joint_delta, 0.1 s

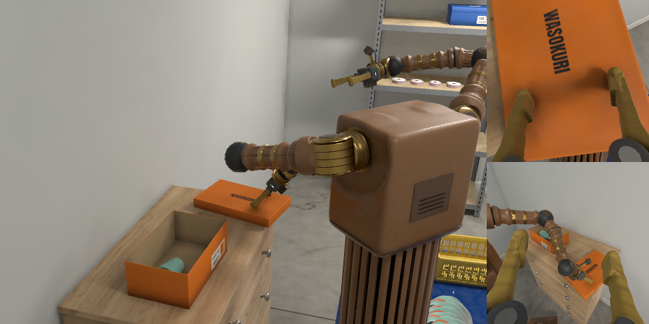R joints 147 56 41 118 23 -37 102, 413 -79 1439, 10 98 -19, 95 -15 -28, 100. L joints 75 27 74 99 38 86 117, 520 171 1000, 49 32 -81, 54 -84 0, 100. Torso joints 600. Camera -924 1060 1882, 80 -45 -40, -49 -87 1

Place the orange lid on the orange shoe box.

R499500500499500499500500 L513503506515517511493499
